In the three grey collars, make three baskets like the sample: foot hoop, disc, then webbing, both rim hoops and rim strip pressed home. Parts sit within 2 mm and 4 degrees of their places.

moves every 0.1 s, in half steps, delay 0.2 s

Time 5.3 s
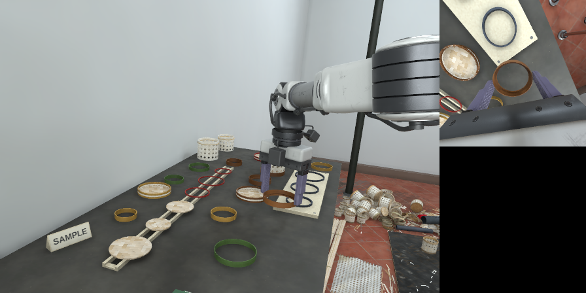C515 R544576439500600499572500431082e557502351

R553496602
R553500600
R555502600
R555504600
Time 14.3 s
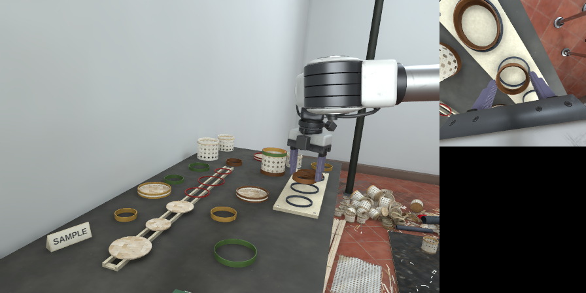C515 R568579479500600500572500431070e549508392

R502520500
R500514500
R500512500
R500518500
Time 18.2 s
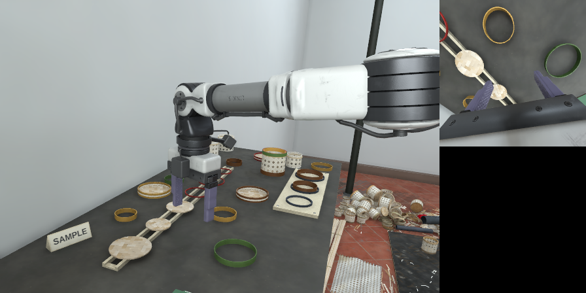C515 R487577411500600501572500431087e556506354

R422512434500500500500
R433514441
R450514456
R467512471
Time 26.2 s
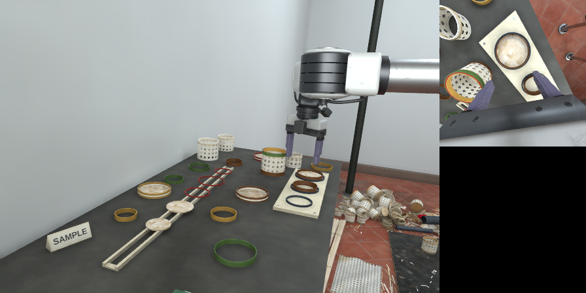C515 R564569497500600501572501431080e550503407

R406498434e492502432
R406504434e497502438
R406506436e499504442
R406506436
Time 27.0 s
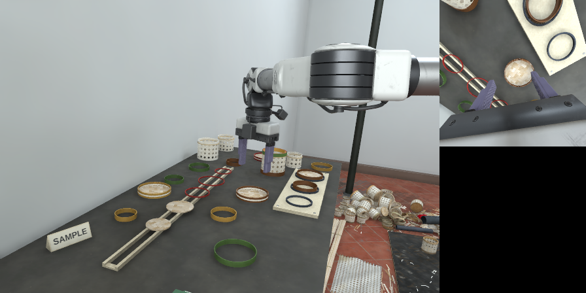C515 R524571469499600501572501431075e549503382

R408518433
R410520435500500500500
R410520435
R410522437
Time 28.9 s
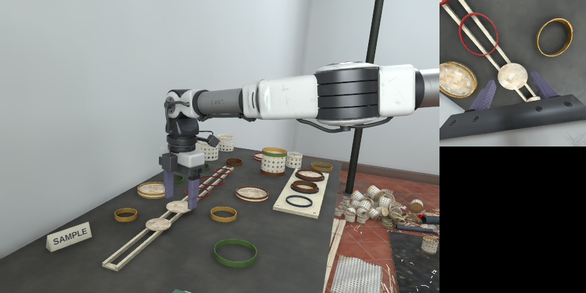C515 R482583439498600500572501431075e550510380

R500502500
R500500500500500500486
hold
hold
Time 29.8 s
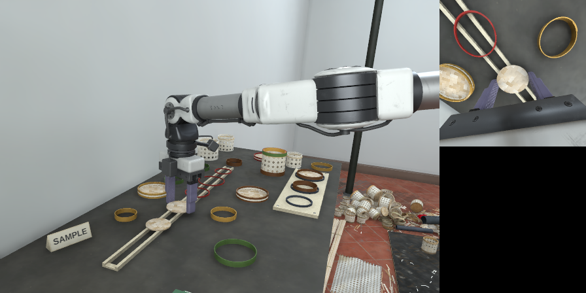C515 R482585439499600500572501431064e550511380

R542462521
R569466532500500500500
R586474541e503492470
R594478546
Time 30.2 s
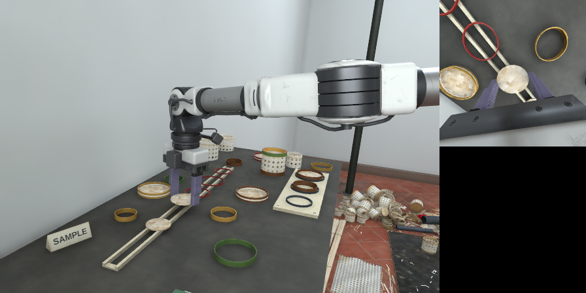C515 R488579442498600500572501431064e550507375

R598484548
R598486548500500500500
R600490548
R600492548
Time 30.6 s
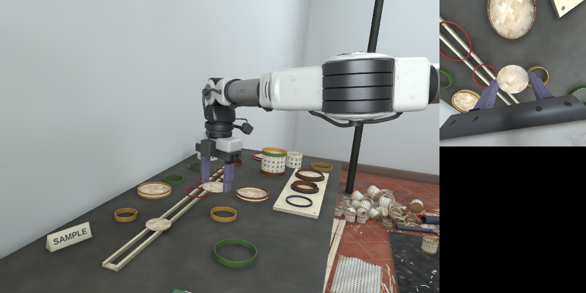C515 R508575452499600500572501431064e550505372

R598494548
R599496550
R601498550
R600500548
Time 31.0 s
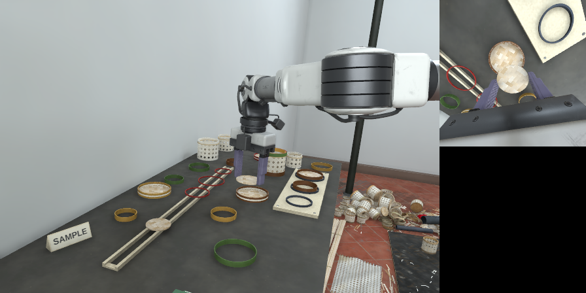C515 R530574462499600500572501431064e550504375

R600502548
R598506548
R590510545
R577512538
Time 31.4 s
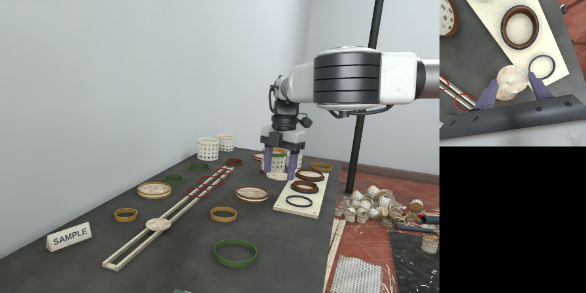C515 R552574472499600500572501431064e549505384

R556514527e501520532
R536514517e502520522
R517510507e501510508
R504502502
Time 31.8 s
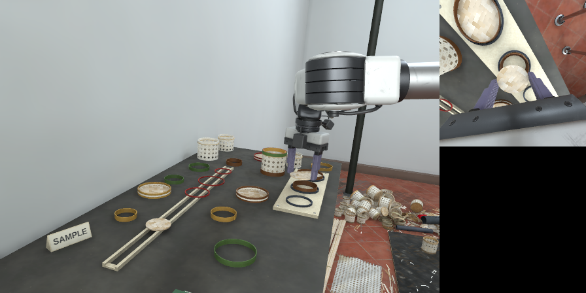C515 R566577479499600500572500431064e549508391

hold
hold
hold
R502516500
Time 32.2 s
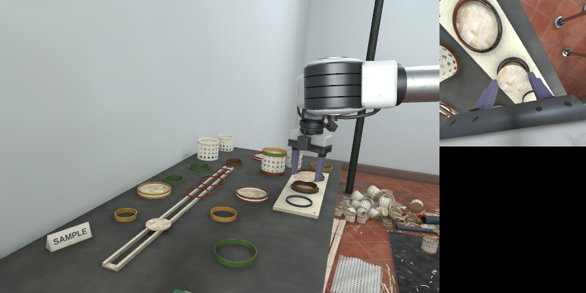C515 R568578479500600500572500431064e549508392

R504530500
R502528500
R500518500500500500510
R500508500500500500507
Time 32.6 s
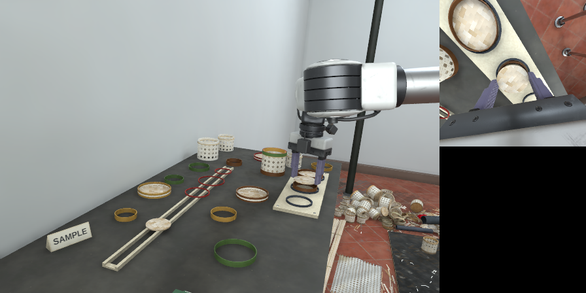C515 R568582479500600500572500431064e549510392

hold
hold
hold
hold
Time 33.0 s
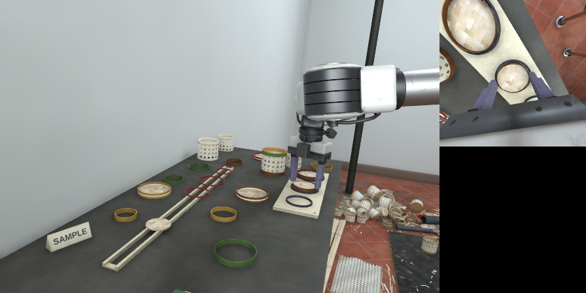C515 R568583479500600500572500431071e549510392

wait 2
R500488500
R500470500
R498448500
R500436500
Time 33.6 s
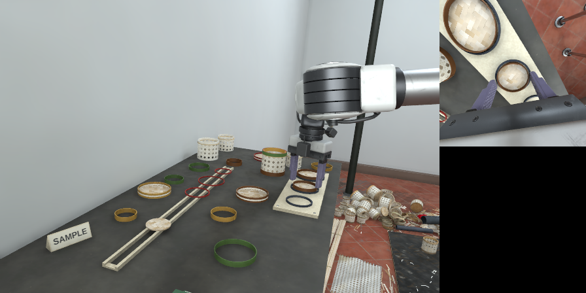C515 R568580479500600500572500431071e549509392

R498434500
R500440500
R500456500
R500470500
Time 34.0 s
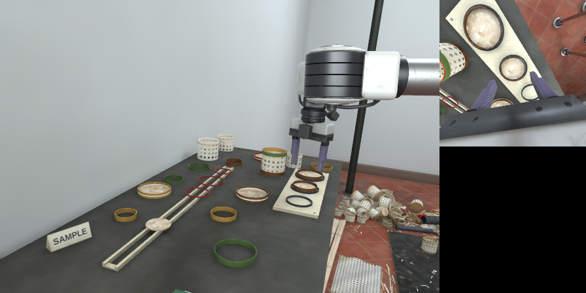C515 R568567479500600500572500431071e548502391

R500486500
hold
hold
hold
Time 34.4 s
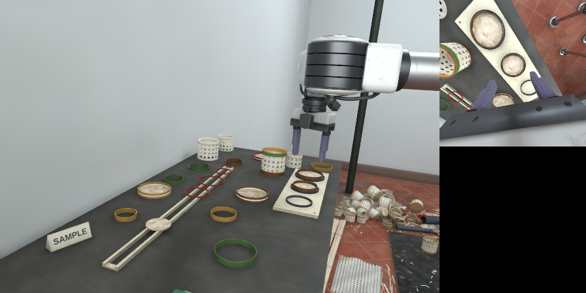C515 R568563479500600500572500431071e548500391

B505495503
B514487508
B524478514
B531471518
B536466521
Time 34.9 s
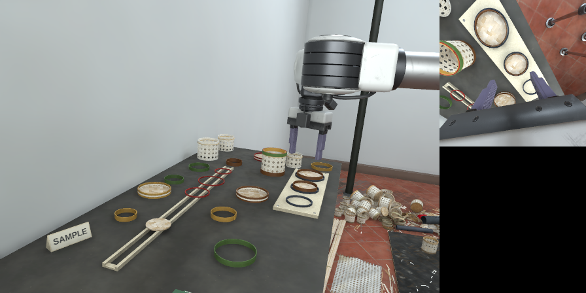C515 R563563483499600500574500432071e546500395

B538465522
B536466521
B532470519
B525477515
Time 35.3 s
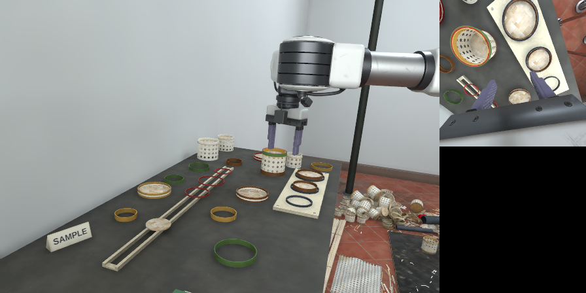C515 R549563495500600500578500437071e537500406

B515486509
B506495504
hold
hold
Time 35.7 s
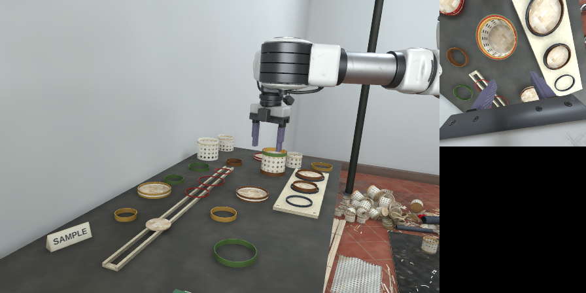C515 R541563501500600500580500439071e532500410

hold
hold
hold
R498498502
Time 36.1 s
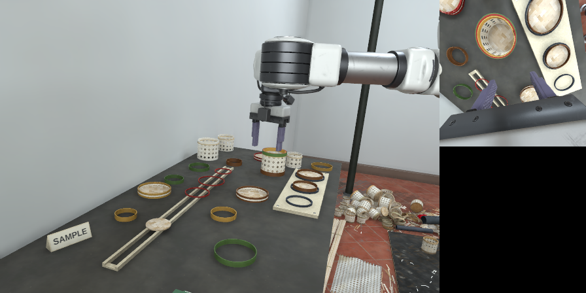C515 R541563500500600500580500439071e532500410

R493492513
R484486527
R470492551
R458504572
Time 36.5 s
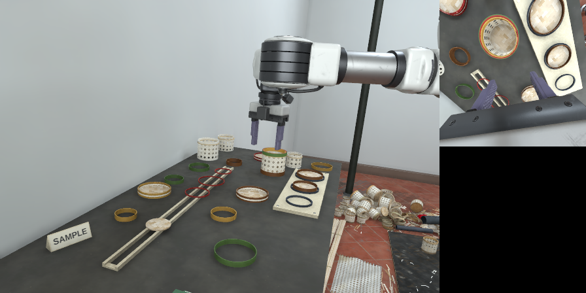C515 R540561503500600500580500439071e532499413

R451518584
R449528591
R449540589
R453550584
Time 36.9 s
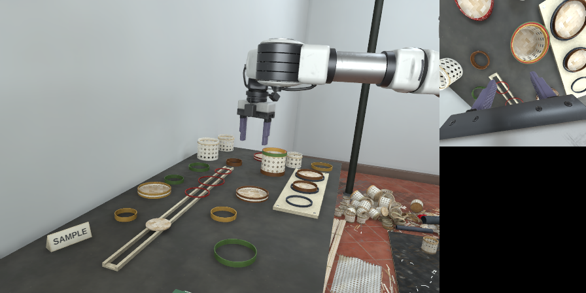C515 R530564520500600500580500439071e532501430

R460560572
R470562555
R481552532
R491538515
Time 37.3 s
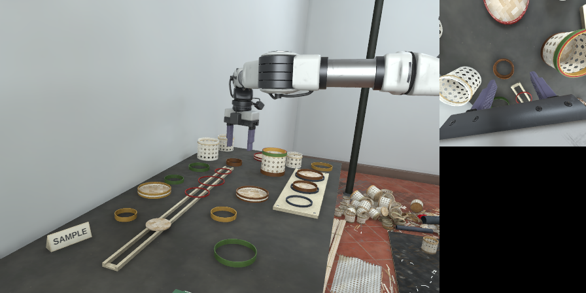C515 R521575536499600500580501439071e536507447

R496522504
hold
hold
hold
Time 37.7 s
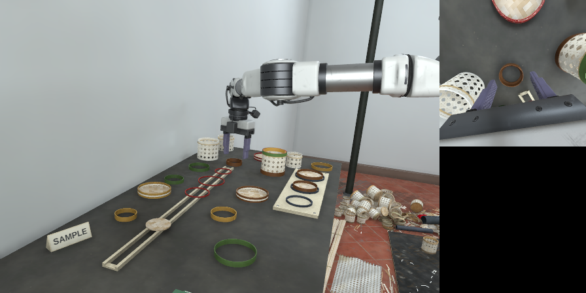C515 R520580537499600501580501439071e537509449

hold
R496506502
R494512504
R496518502
R498518500
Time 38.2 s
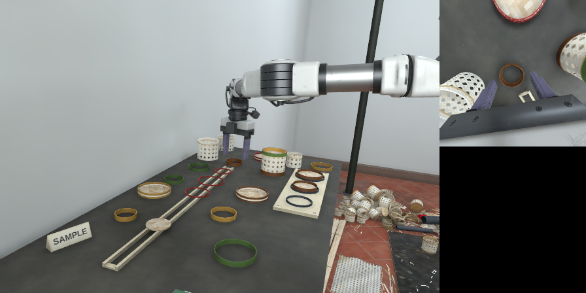C515 R519581538499600501580502439071e538510450

R500518500
R500516500
R500510500
R500504500
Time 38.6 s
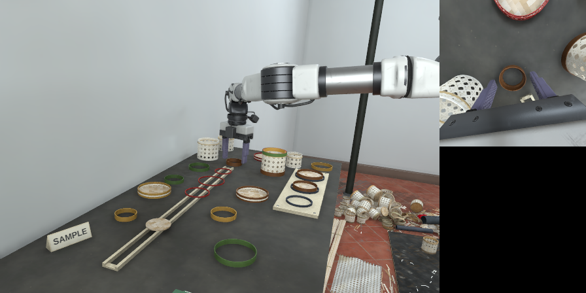C515 R519585538499600501579502439071e538511450

hold
R500500500500500500480
hold
hold
hold
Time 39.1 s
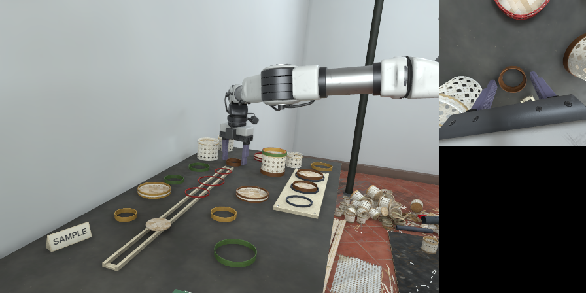C515 R519586538499600501579502439061e538512450

hold
hold
hold
R500500500500500500490
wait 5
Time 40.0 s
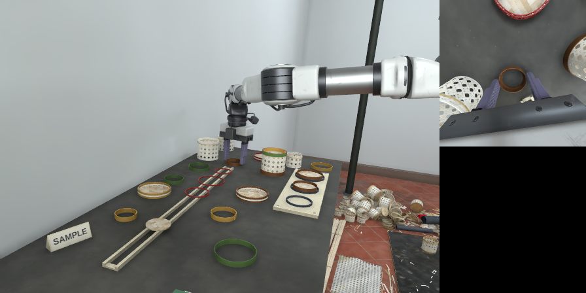C515 R519586538499600501579502439058e538512450

hold
R503484494
R507466483
R517456460
R529456439
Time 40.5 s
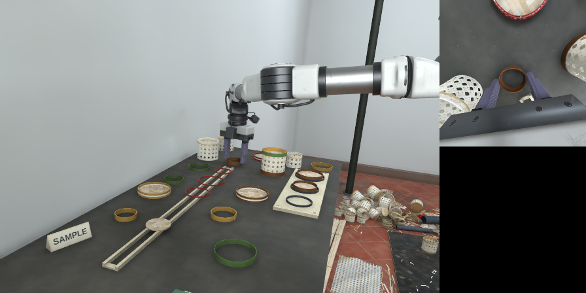C515 R520584537499600501580502439058e538512449

R537462419e478488408
R542470408500500498500e482488403
R546482404e488488403
R546488402e494488404
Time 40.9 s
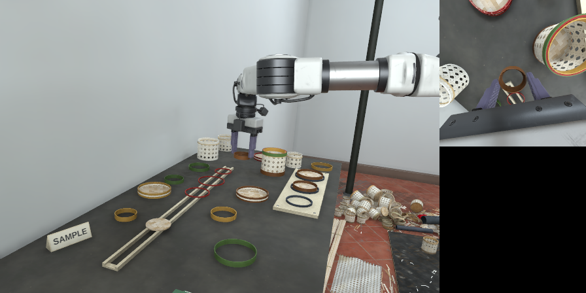C515 R527575520499600501579502439058e533506430

R546492402e500492406
R546496402e506496403
R548500402
R548504400
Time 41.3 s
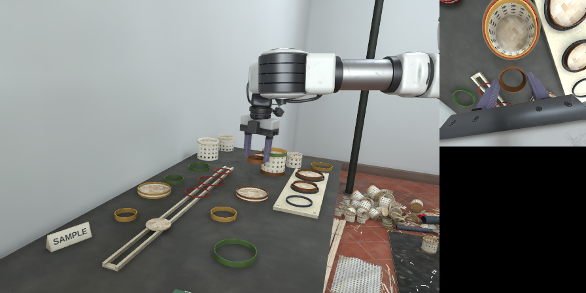C515 R537573499499600501580501439058e532504409

R546506400
R546508402
R546510402
R546514404
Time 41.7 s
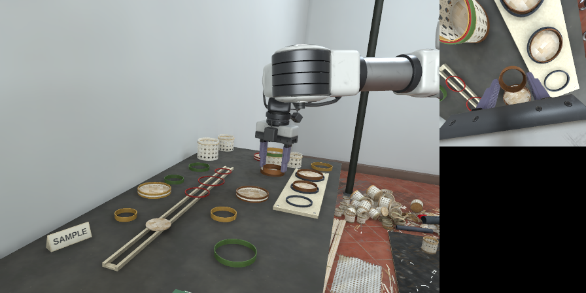C515 R547574478500600500580500439058e537504389

R541516412
R536520425
R526520446
R515518467
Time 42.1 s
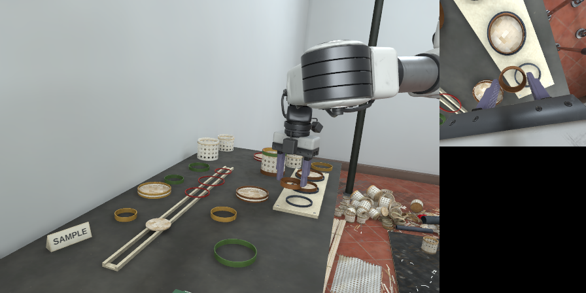C515 R556578459501600500580500439058e546503371

R505512486
hold
R500500500
Re502508498
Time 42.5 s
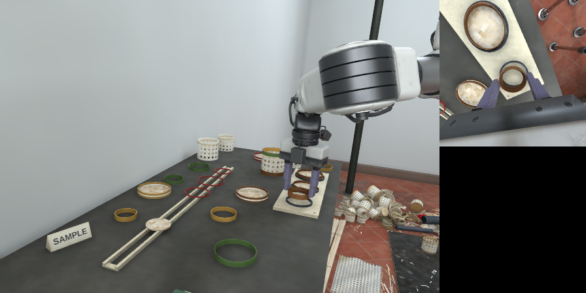C515 R558580455501600500580499439058e548503367

hold
hold
hold
R502508500
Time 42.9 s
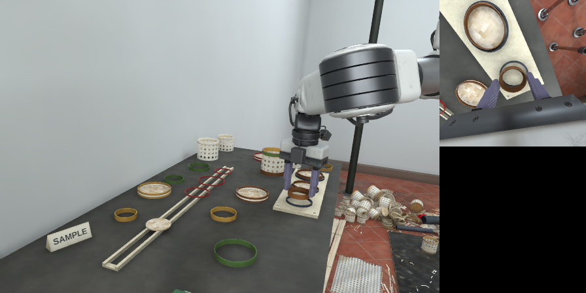C515 R558580455501600500580499439058e549504367

R504514498
R504516498
R502514500
R500514500
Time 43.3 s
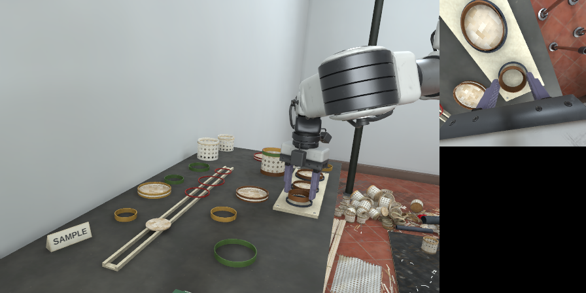C515 R559583454501600500580499439058e549505367

R500514500
R500516500
R500518500
R500516500
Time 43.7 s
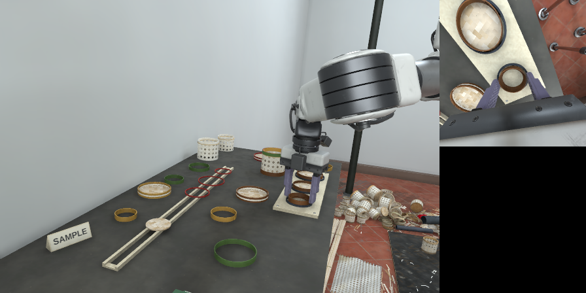C515 R559585454501600500579499439058e549507367

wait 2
R500510500500500500500
R500504500500500500510
R500502500
hold
